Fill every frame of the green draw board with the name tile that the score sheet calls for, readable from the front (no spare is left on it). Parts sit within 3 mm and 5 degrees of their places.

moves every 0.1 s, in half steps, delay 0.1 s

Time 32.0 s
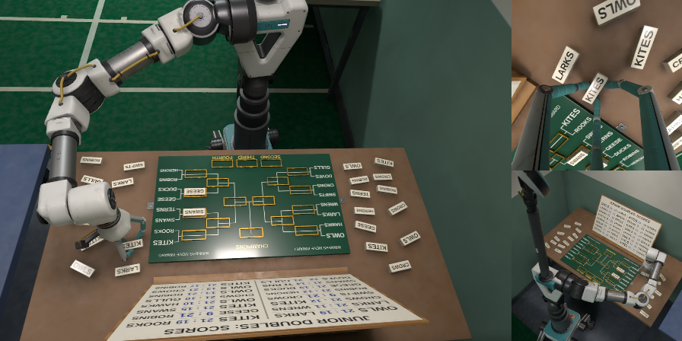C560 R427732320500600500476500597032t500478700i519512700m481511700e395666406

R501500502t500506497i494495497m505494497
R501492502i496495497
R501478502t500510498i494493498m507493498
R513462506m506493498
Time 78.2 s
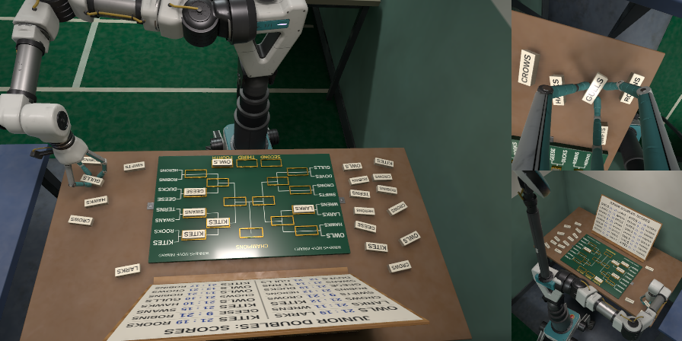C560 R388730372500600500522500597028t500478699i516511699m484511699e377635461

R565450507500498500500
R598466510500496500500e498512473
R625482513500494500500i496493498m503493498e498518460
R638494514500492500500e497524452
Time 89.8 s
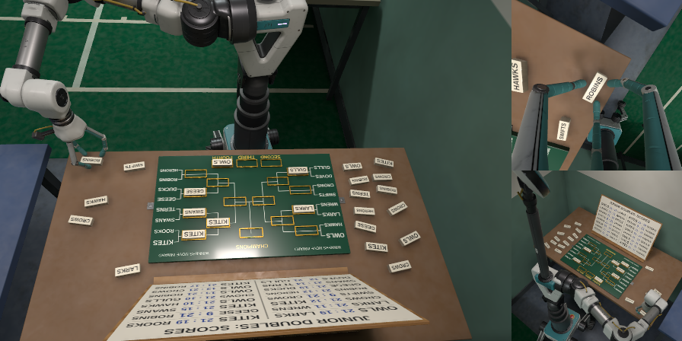C560 R382731391500600500504500600048t500469700i526515700m474515700e380633480

hold
hold
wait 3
Rt500506500i495497500m505497500
Rt500512500i490494500m510494500
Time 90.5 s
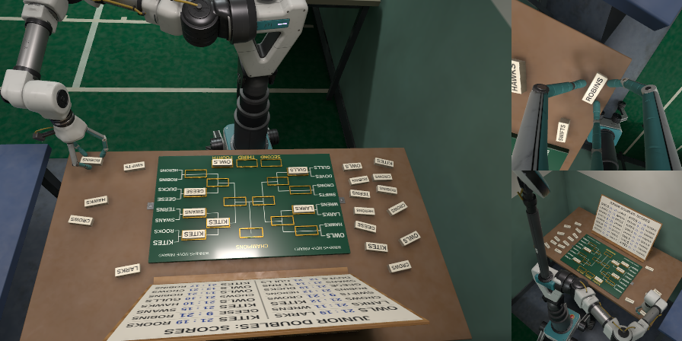C560 R382732391500600500504500600048t500470700i526515700m474515700e380633480

Rt500513500i489493500m511494500
Rt500503499i499499499m502499499
Rt500504498i496497498m504497498
Rt500506497i494495497m506494497
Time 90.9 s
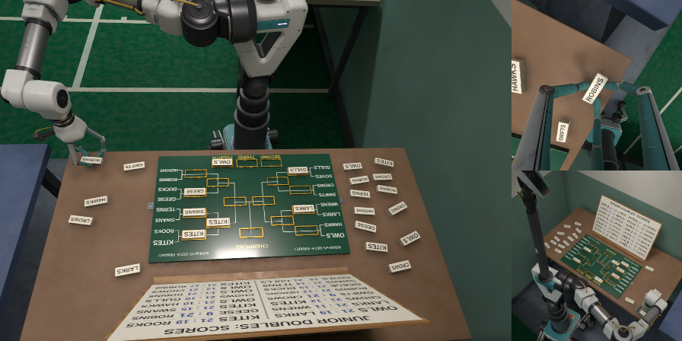C560 R382732391500600500504500600032t500478700i519512700m481512700e380633480

R501494504
R501480504t500508498i495494498
R511464502i498494499m502495499e497506486
R528450500t500508498e497506486
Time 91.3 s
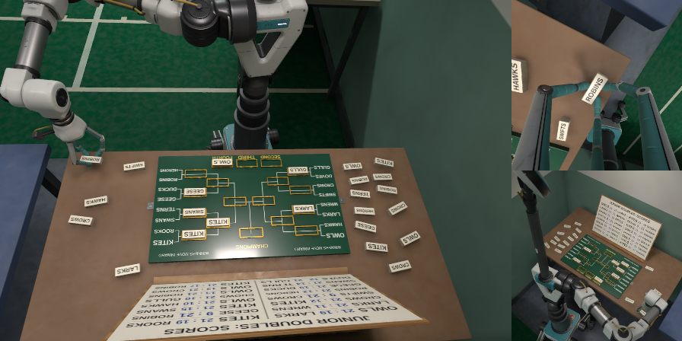C560 R382730391500600500504500600026t500478699i515511698m485510698e380633480

R556450496500498500500e495506481
R587462493e492504469
R612478490500496500500i499494499m501494499e490506452
R624492489500496500500i495496498m505496498e488510440
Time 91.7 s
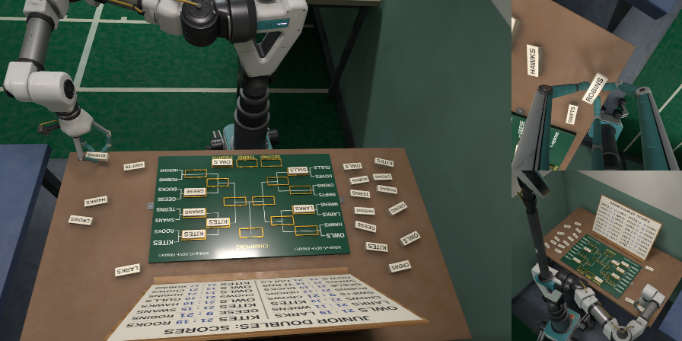C560 R392723390500600500503500600026t500478699i515510698m485510698e380633480

R628498488500496500500e486514430
R630500487500496500500e486520418
R631500489499496498500i498495499m502495499
R631500489499496498500
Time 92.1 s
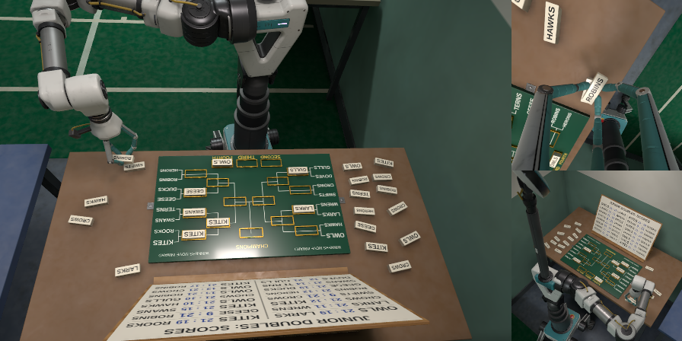C560 R413722387500600500500500600024t500478699i513511698m487510698e378635473

R631500489499496498500
R631500489500496500500
R630502487
R628502488500496500500i499494499m501495499
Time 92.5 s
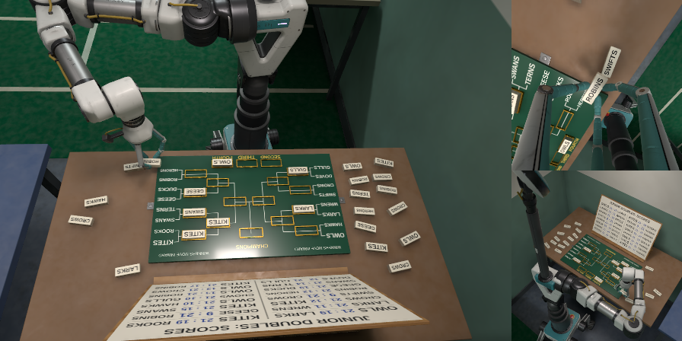C560 R435722385500600499498501600024t500478699i513510698m487510698e377638457

R629500490499496498500
R626500488
R616500490497496499500
R600502492
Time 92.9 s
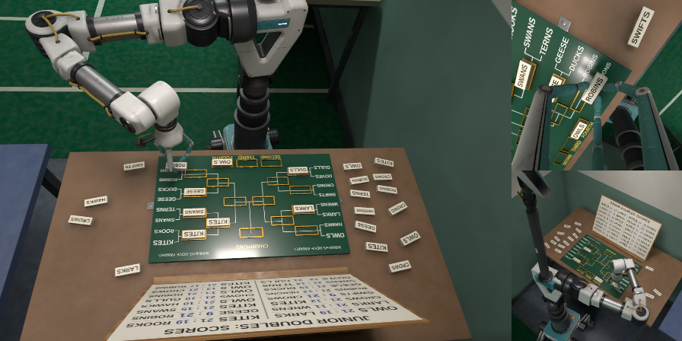C560 R456722382500600499496501600024t500478699i513510698m487510698e380645435

R573506496i500494499m500494499
R544512498
R522514500
hold
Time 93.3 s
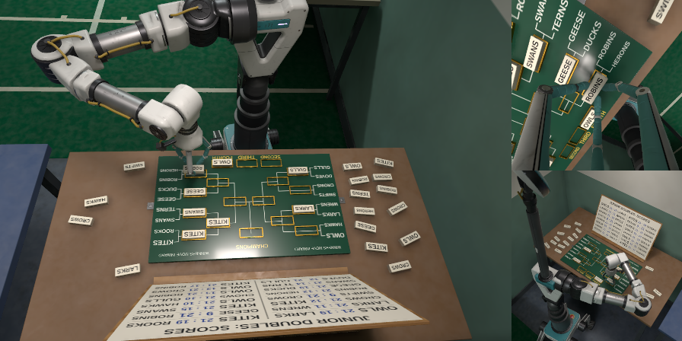C560 R468723381500600498495502600025t500478699i513510698m487510698e386651420

hold
hold
hold
Ri501494500m499494500
hold
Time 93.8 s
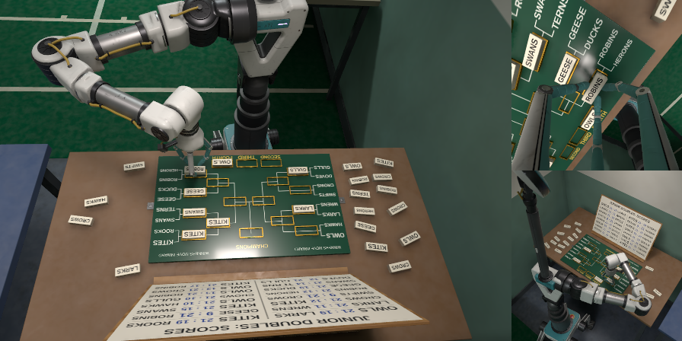C560 R468724381500600498495502600025t500478699i513510698m487510698e386651419

hold
R503510503500498500500
R503518503502496499500
R503522503
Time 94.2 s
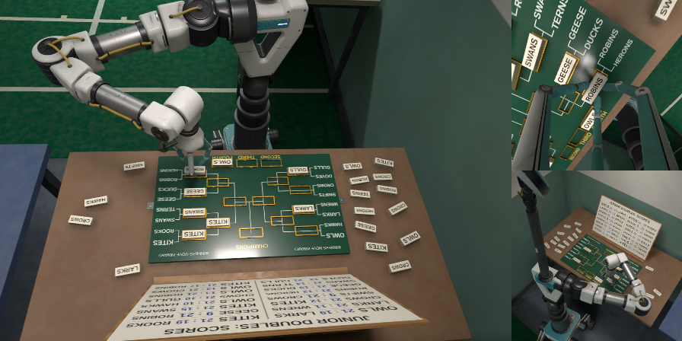C560 R468725381500600498495502600025t500477699i514510698m486510698e386651419

R501520502
R501518502499500498500
R501516502
hold
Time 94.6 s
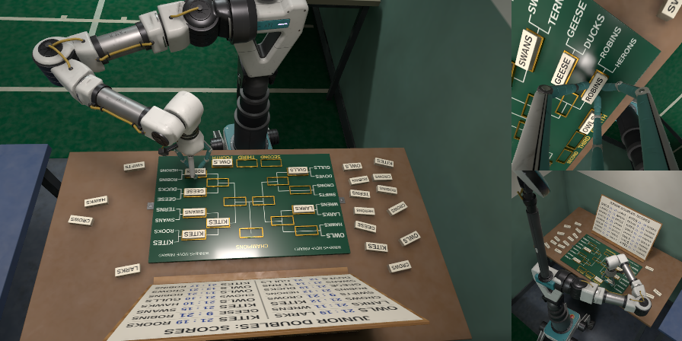C560 R468728381501600499493501600025t500477699i514510698m486510698e386652419

hold
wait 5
Rt500504499i500497500m500497500
Rt500501500i500500501m500500501
Rt500499500i501501500m499501500
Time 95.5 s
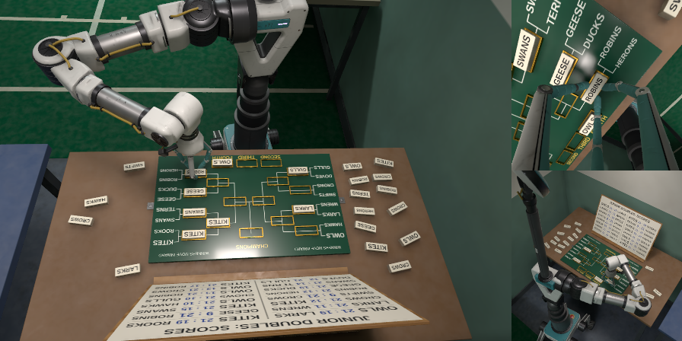C560 R468729381501600499494501600025t500477699i513510698m486510698e386652419

Rt500499500i502501500m498501500
Rt500498500i503501500m497501500
Rt500497499i504502500m496501500
Rt500493500i512505501m488505501
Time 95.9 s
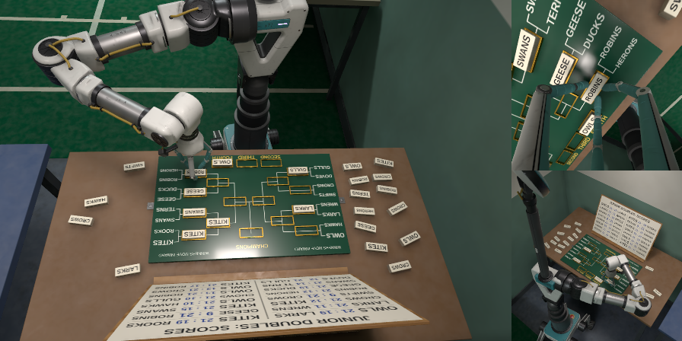C560 R468729381501600499494501600028t500475700i514511698m486511698e386652419

Rt500495500i515506502m486506501
Rt500498500i515506502m486506501
R503502503i506502501m495502501
Ri499499500m501499500
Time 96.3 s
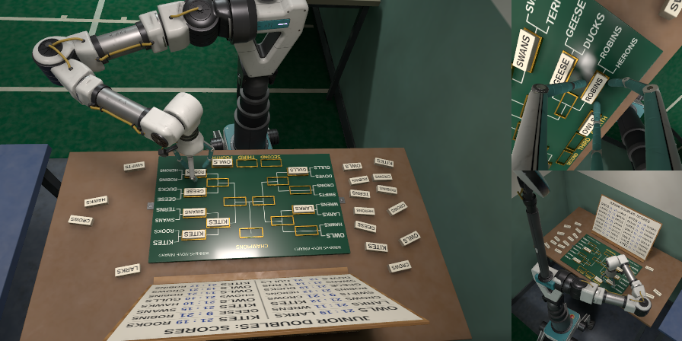C560 R468729381501600499494501600053t500469699i529517699m471517699e386652419

Rm503498500
Ri497498500
hold
hold
R501486502
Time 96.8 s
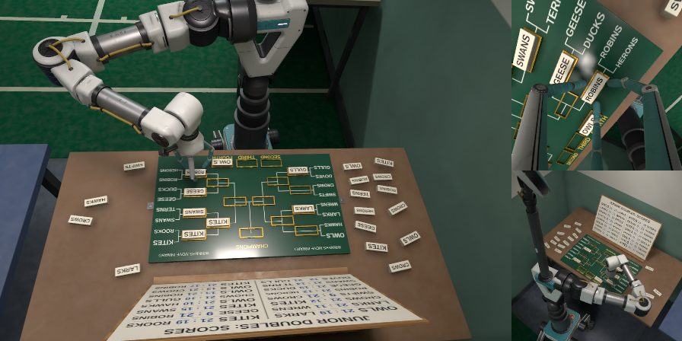C560 R469729381501600499494501600048t500470699i526515699m473515699e386652419

R498472501
R479462491500502500500
R456462480
R424474463501504502500
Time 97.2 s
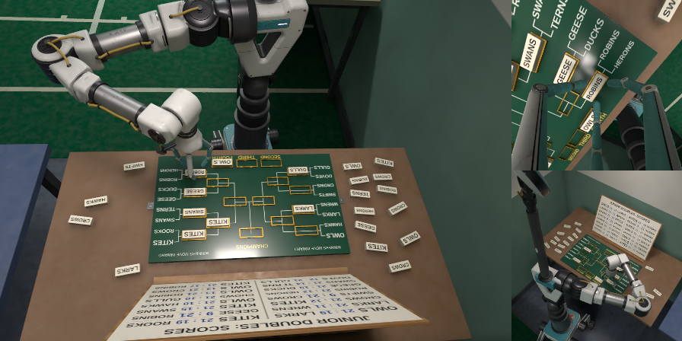C560 R467725380501600499494501600048t500470699i526515699m473515699e385651420

R402486452501506502500
R389496444501508502500
R384498442500508500500
R382500442498508501500
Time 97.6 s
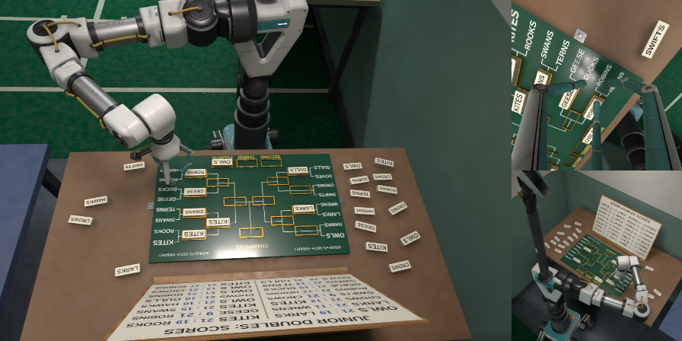C560 R451722372501600500497500600048t500470699i526515699m473515699e382647430

R382500442498508501500
R382500442499508503500
R381500440
R381500440499506503500
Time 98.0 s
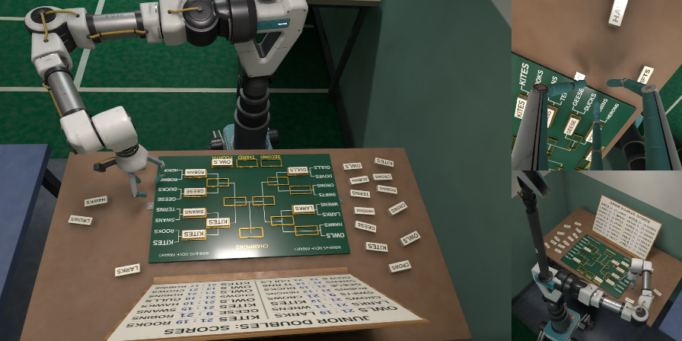C560 R431722361501600500502500600048t500470699i526515699m473515699e379644437

R382500442499508503500
R384500442499508503500
R384500442501508502500
R386500443501506502500
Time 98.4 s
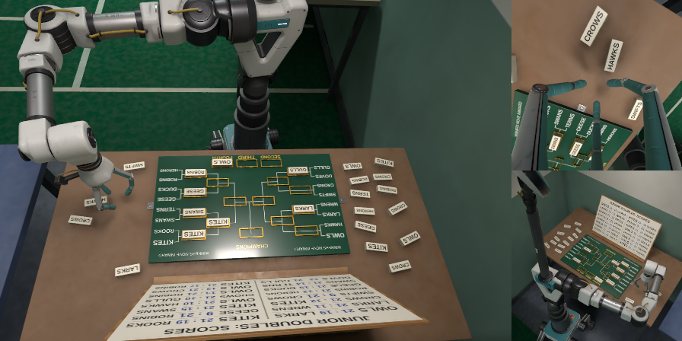C560 R410722351501600500506500600048t500470699i526515699m473515699e379643438

R392500447499506503500
R406502455499506503500
R422504463
R448510477498504501500
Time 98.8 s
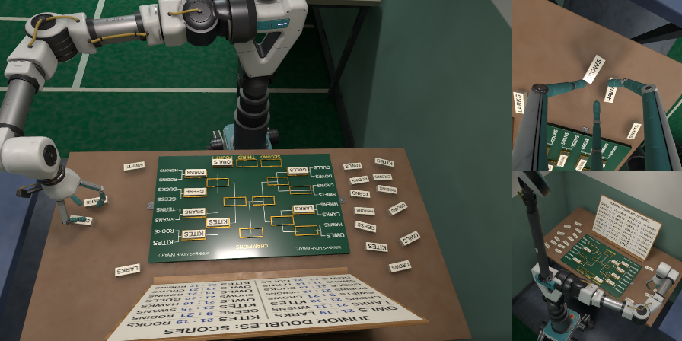C560 R392722342501600501510499600048t500470699i526515699m473515699e380645433

R472514487
R490512497
hold
R501502502499500503500
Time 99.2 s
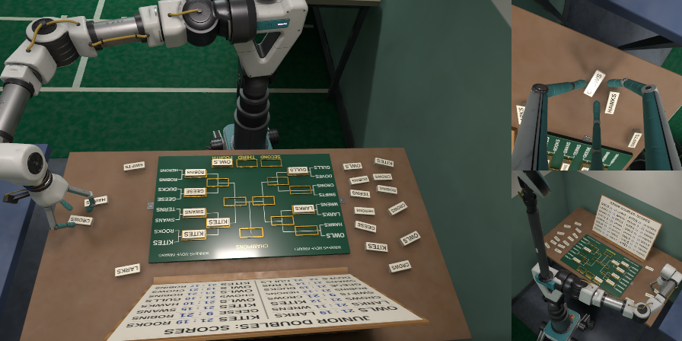C560 R387724339501600500511499599048t500470699i526515699m473515699e381646431

hold
R501500504
hold
hold
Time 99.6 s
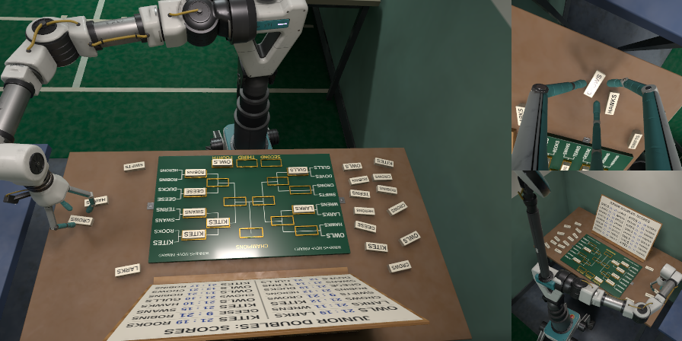C560 R387724339500600500511500599048t500470699i526515699m473515699e381646431

hold
R503514501
R504526500
R505536502
R503534503
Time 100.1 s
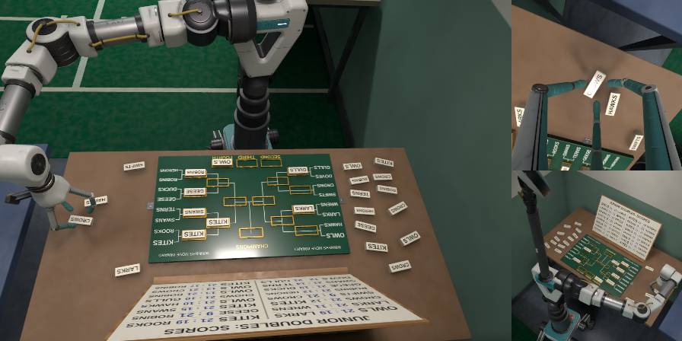C560 R387726339500600500511500599048t500470699i526515699m473515699e381647431

R501528504
R501520504
hold
R501506504499502498500
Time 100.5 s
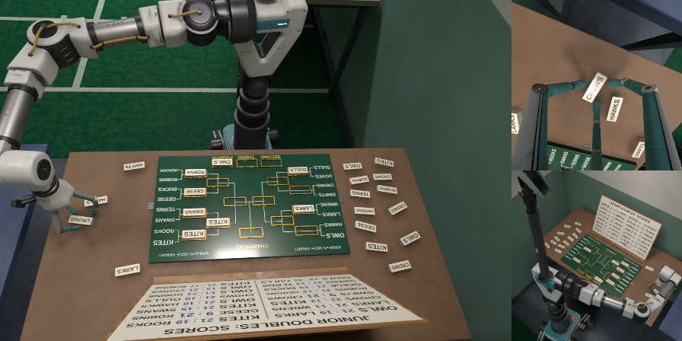C560 R387731339500600500511500599048t500470699i526515699m473515699e381647430

hold
hold
hold
hold
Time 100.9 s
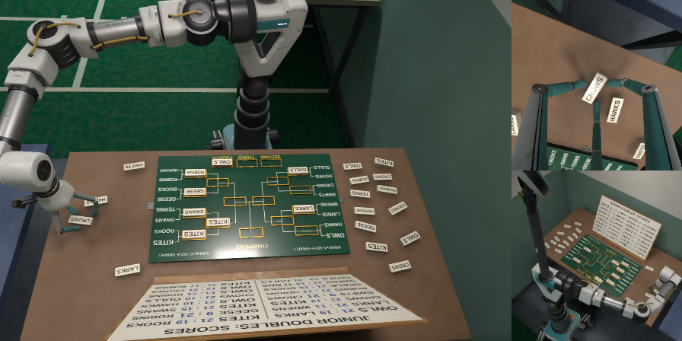C560 R387732339501600500512500599048t500470699i526515699m473515699e381647430

hold
Rt500505500i495497500m504498500
Rt500510500i490495500m509495500
Rt500511500i490494500m510494500
Rt500511500i490495500m510494500
Rt500502499i498498499m501498499
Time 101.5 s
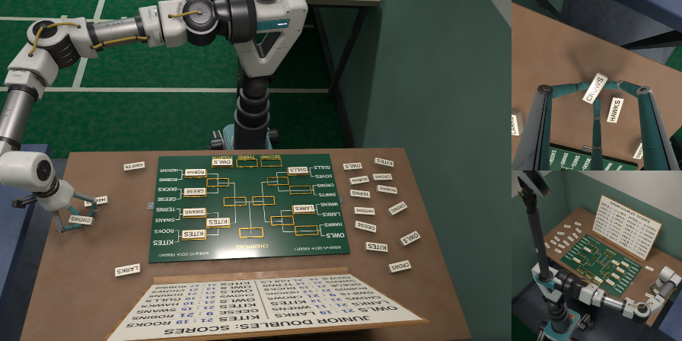C560 R387732339501600500512500599031t500478700i518511700m481512700e381647430

Rt500505497i494495496m505495497
R501492502t500506497i495494496
R503478501t500509498i494493498m507494498
R513460501i496493499m504495499
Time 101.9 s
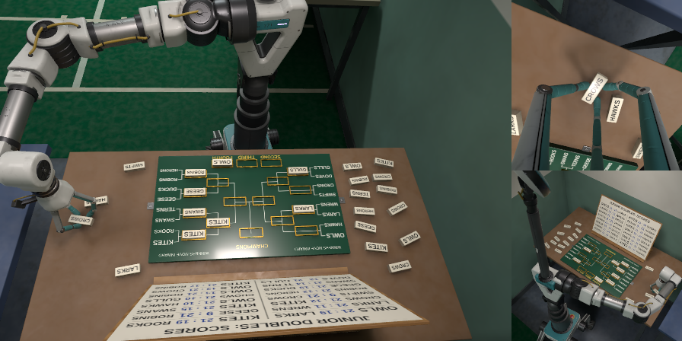C560 R387731339501600500512500599028t500478699i515511698m484510698e381647430

R532448501500498500500
R562450500
R595464496498496501500
R623482496501494502500i496492498m502494499
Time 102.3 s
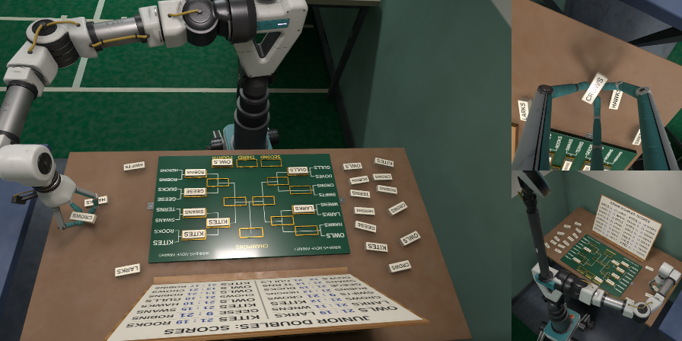C560 R393724338501600500511500599027t500478699i515510699m484510699e381647430

R635492496500494500500
R637498495500494500500
R637500495
R639500494500494500500
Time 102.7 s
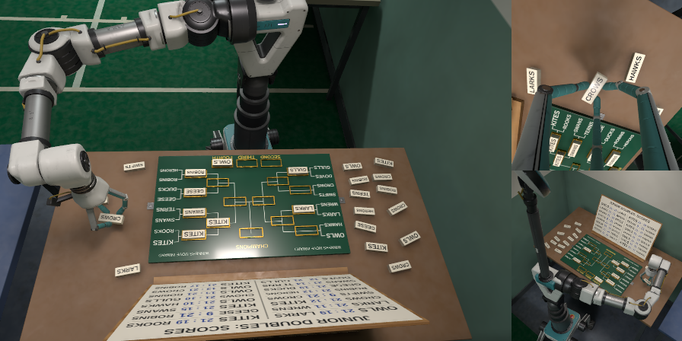C560 R415722337500600500507500600027t500477699i515510699m484510699e383649425

R639500494i497492498m502495499
R639500494499494498500e546530418
R639500494e552530416
R640498496499494498500i493495498m506496498e557528414
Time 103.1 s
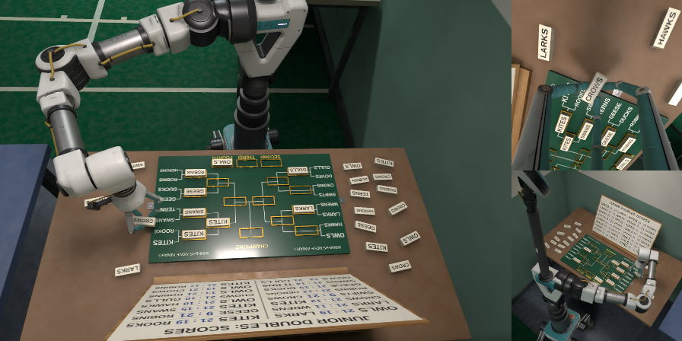C560 R438722336500600500505500600027t500477699i516510699m484510699e388654414

R640500496500494500500e565530411
R639500494500494500500
R637500495498496501500
R639498494497496499500t500508498i497493498m502494499
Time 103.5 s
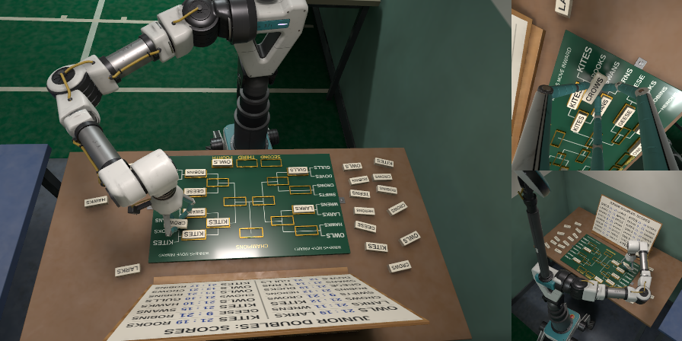C560 R462722334500600500501500600025t500478699i513511699m487511698e397658401

R638500497497494499500
R640500496499494498500
R639500494500494500500
R637500495
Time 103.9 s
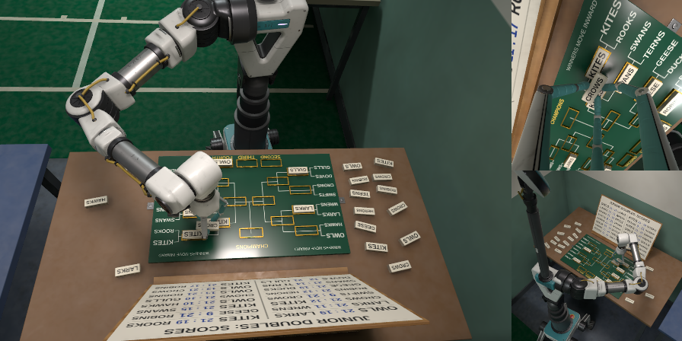C560 R485722333501600499498501600025t500478699i513510698m486510698e410662388

R635500496498496501500
R623500496498496501500i498492498m501494499
R604500497497494499500
R577506499
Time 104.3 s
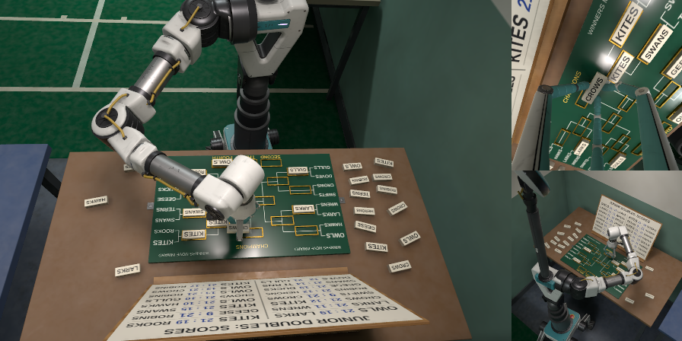C560 R507722331500600499496501600025t500477699i513510698m486510698e427664377

R548514501
R524516502
Ri499492499m501495499
hold
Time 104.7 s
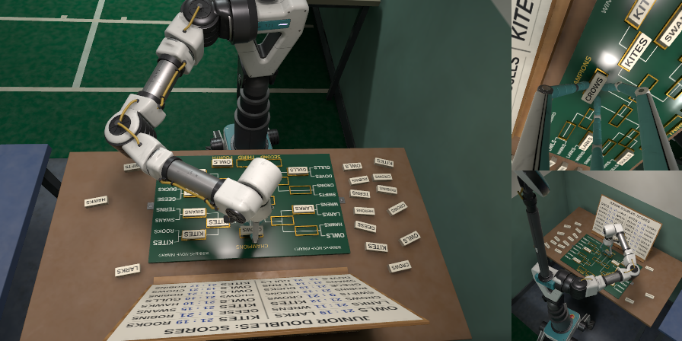C560 R515724331500600498494502600025t500477699i513510698m486510698e435666373

hold
Ri495495498m504496499
hold
hold
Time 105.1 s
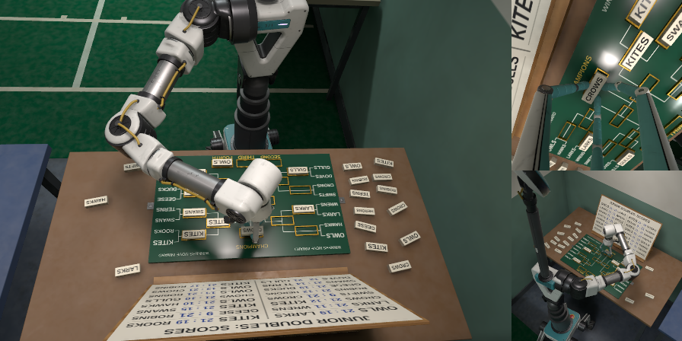C560 R515724331501600498494502600025t500477699i513510699m487510698e435666373

hold
R500504506499502498500
R498510507499502496500
R497512508499502496500
R498514505
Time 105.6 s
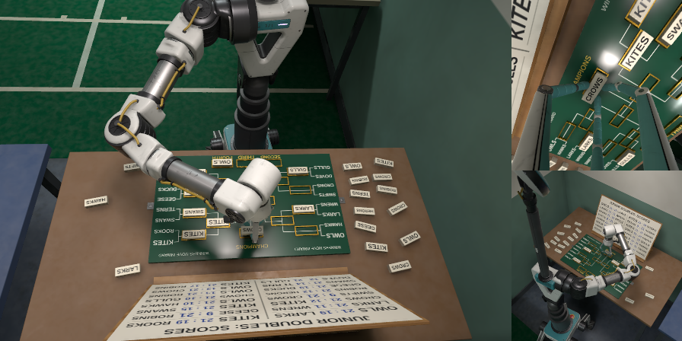C560 R515725331501600498495502600024t500477699i513510699m487510698e434666374

R501514504
R503514503
R501514504
R501514504
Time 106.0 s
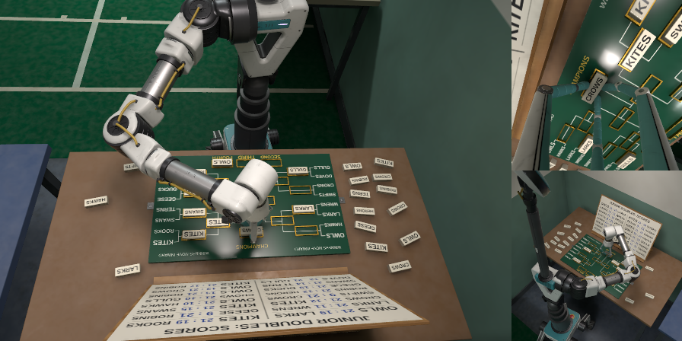C560 R514727331503600498495503600024t500477699i513510699m487510698e433667374

hold
hold
hold
R501506504
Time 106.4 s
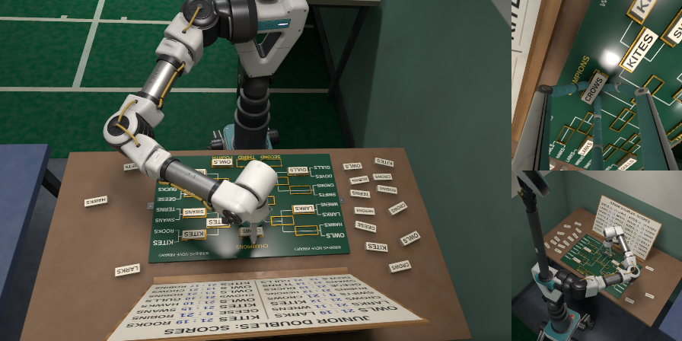C560 R514728331503600497496503600023t500477699i512510698m488510698e433668375

hold
hold
hold
Rt500508498i498496499m500497499
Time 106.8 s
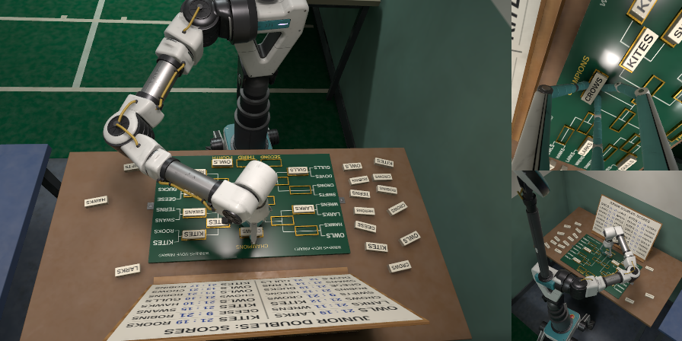C560 R514728331503600497496503600023t500477699i512510698m488510698e433668375

Rt500502499i505500500m495501500
Rt500495500i512504502m488504502
Rt500493500i515505502m486505502
R501502502t500493500i513505501m488505501
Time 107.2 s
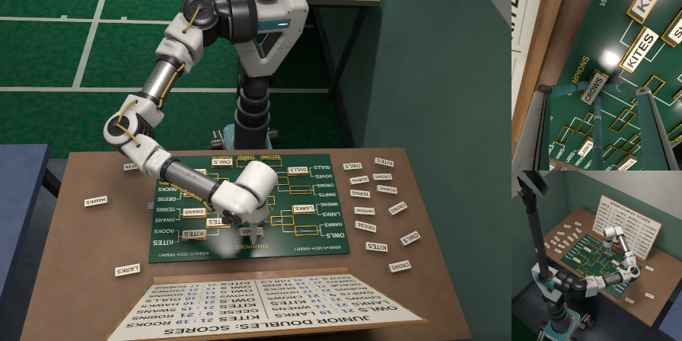C560 R514729332503600498495502600030t500475699i516511698m483511698e433668375

Rt500497500i505503500m496502500
Ri501501500
hold
hold
hold
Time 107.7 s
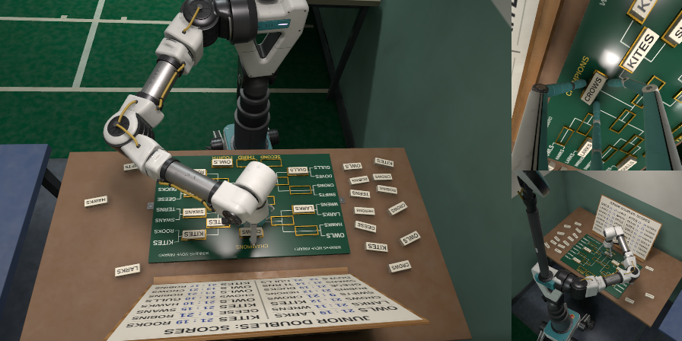C560 R514729331503600498495503600049t500469699i527515699m473515699e433668375

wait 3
R503482503503500501500
R503464501
R504454499507500502500
R502458499508498503500
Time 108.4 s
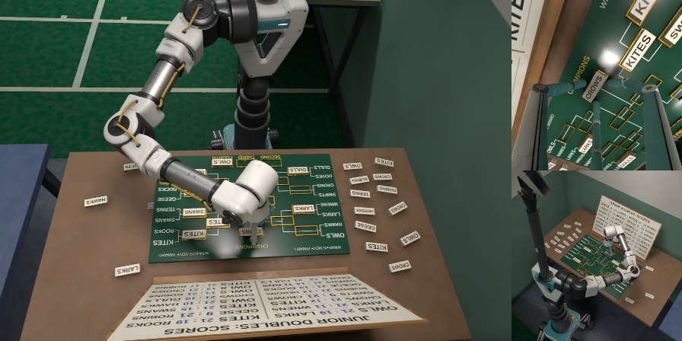C560 R514726331502600499496501600049t500469699i527515699m473515699e434667374

R502472499508498503500
hold
R503496503
hold
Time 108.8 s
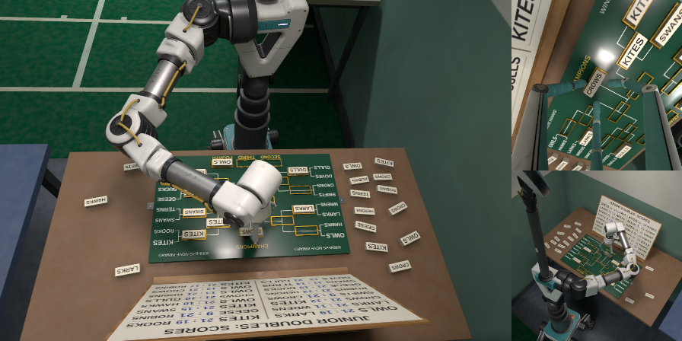C560 R514721331501600503495497600049t500469699i527515699m473515699e436665372

hold
hold
hold
R501514504
R501528504498502501500
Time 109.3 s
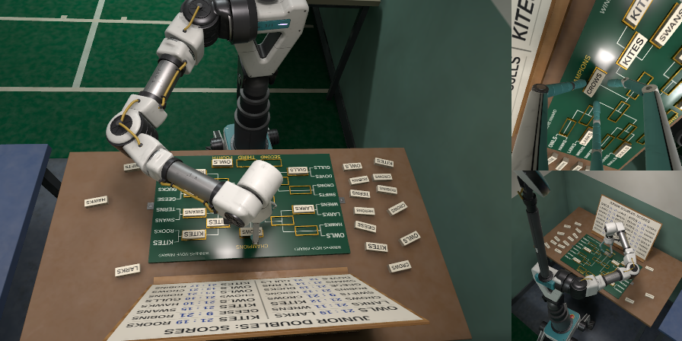C560 R515721331501600503495497600049t500469699i527515699m473515699e437665372

R501536504
R501536504
R501528504
R501522504
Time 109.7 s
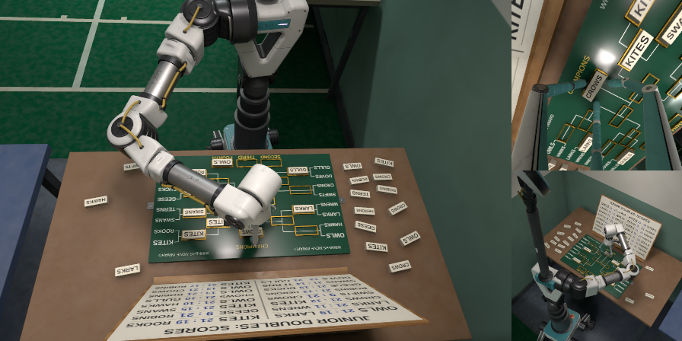C560 R515727331500600502495498600049t500469699i527515699m473515699e436667373

hold
hold
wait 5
Rt500505500i495497500m505498500
Rt500511500i491495500m510495500
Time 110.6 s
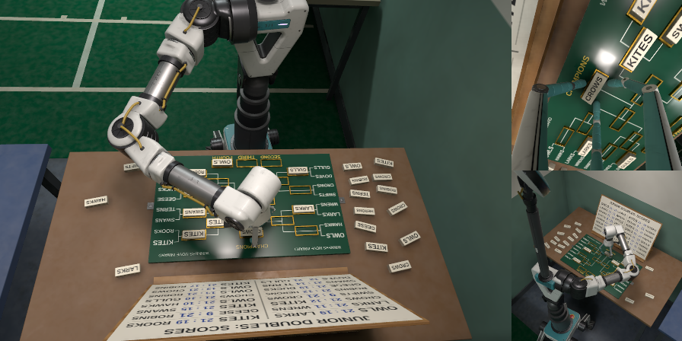C560 R515729331500600502495498600049t500469699i527515699m473515699e436668373

Rt500512500i490494500m510494500
Rt500511500i490494500m510494500
Rt500503499i497498499m502498499
Rt500506497i494495497m506495497
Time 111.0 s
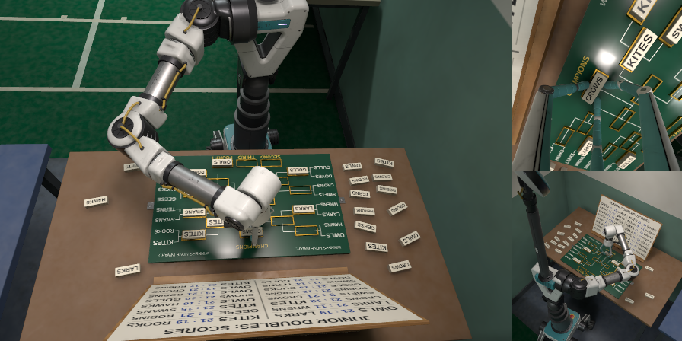C560 R515728331500600502495498600031t500477701i518512700m482512700e436668373

R501492502
R501472504497500499500t500510497i492494497m509493497
R501464504496500500500t500510498i493494498
R500474504494498500500
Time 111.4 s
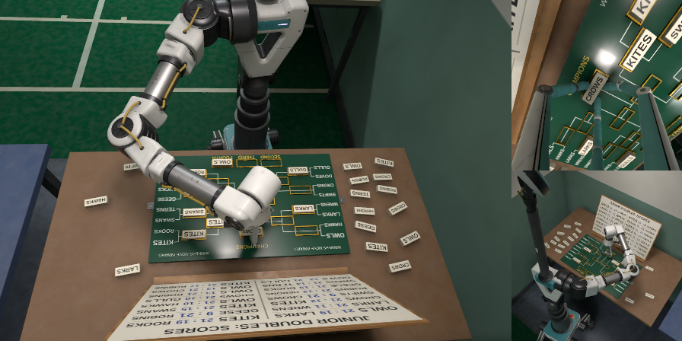C560 R515727331501600502495498600027t500478699i515511699m485511699e436667373

R500492504494498502500
hold
hold
hold
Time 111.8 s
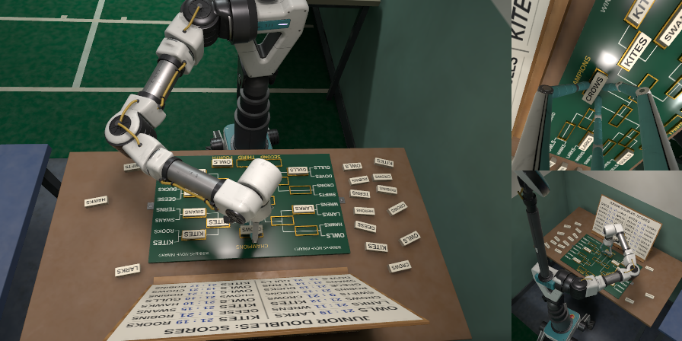C560 R514724331500600499495501600026t500478699i514511699m487511698e435666373

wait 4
R503504501503500501500
R503508501505500502500
R504512500506498504500
R503512501
